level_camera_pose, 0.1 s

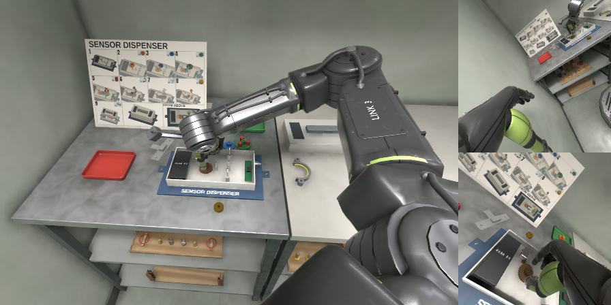R -70 478 445, -2 100 0, 6 0 100, 15, tips 15 26 125, 15 68 126, 6 43 74, -10 40 66, -21 39 60. L -480 257 -124, 0 100 0, 7 0 -100, 96, tips 15 12 123, 21 -106 124, 4 -106 125, -13 -107 122, -28 -104 102. Base. Head -36 45. Camera 1332, 0 71 71, 100 0 0
R483620361498600500506500600015t500500500i500500500m500500500r500500500l500500500 L380564219500600500507500400096t500500500i500500500m500500500r500500500l500500500 B500500500 E500500

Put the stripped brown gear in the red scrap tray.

R483621361498600500506500600015t500501500l501500500 E501500
